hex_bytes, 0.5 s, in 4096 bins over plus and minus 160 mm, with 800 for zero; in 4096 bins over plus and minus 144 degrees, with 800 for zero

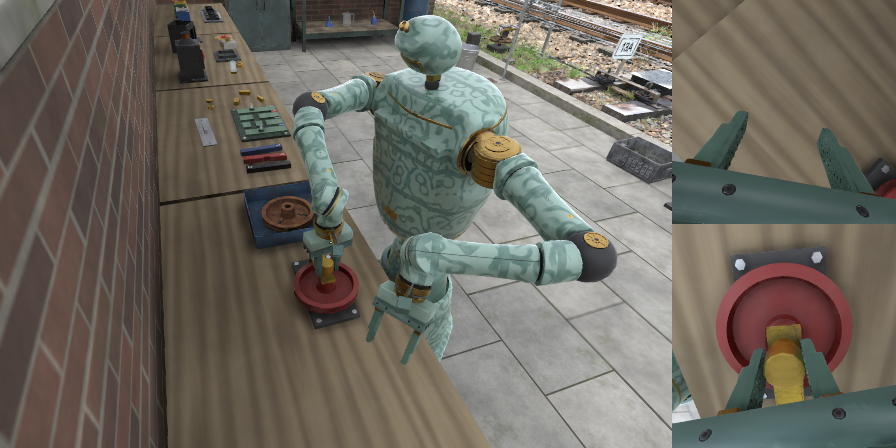R 5 739 739, 0 100 -1, -89 0 -46, 35. L 133 710 493, -26 90 -35, -80 0 60, 72. Base. Camera 842, 2 63 78, 100 -4 0

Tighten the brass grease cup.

8047FA8027FC7FFB57C61800800800800800800597800800800
